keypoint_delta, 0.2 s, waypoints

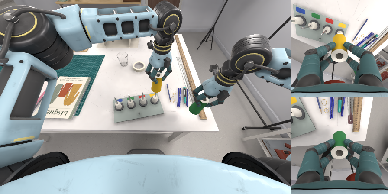R 246 362 210, 0 100 0, 100 0 -9, 19, tips 19 -17 130, 19 17 130, -19 17 130, -19 -18 130. L 57 331 321, 0 100 -1, 88 0 48, 17, tips 19 17 130, 19 -16 130, -19 -19 130, -19 17 131. Base. Head 0 57. Camera 558, 0 84 54, 100 0 0

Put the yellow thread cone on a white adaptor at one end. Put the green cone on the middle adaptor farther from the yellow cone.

R500500500515499498485499501t500507498i500487495m501486495r500516493 L500540500488499493513499507t500493498i500512496m500514495r500486495
